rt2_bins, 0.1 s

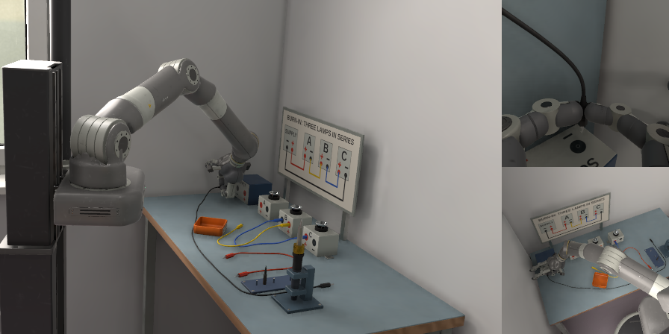R 438 696 850, -20 65 -73, -22 70 68, 1, tips 0 -15 158, 30 100 174, 0 9 161, -30 100 174. Camera 204 -1486 1487, 15 96 -24, 99 -14 7

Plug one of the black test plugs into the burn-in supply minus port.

0 133 130 126 130 129 128 255 128 129 127 128 127 129 128 127 127 128 127 128
